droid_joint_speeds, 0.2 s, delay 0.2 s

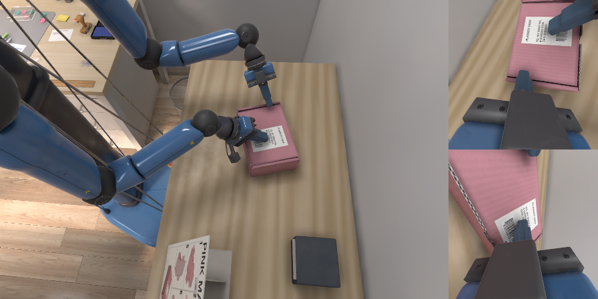R joints -31 -6 105 -20 -52 -64, 522 -23 831, 76 13 -64, 63 11 77, 0. L joints 4 8 94 40 -83 -88, 551 110 836, 32 -61 -72, -95 -18 -27, 0. Torso joints 659. Base. Camera 430 -447 1591, -4 45 -89, 100 -1 -5

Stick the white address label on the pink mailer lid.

[-0.11, -0.20, 0.35, -0.06, -0.16, 0.07, 1.00, -0.01, -0.01, 0.30, -0.02, -0.21, 0.18, 1.00, 0.001, 0.000, 0.000, 0.00]
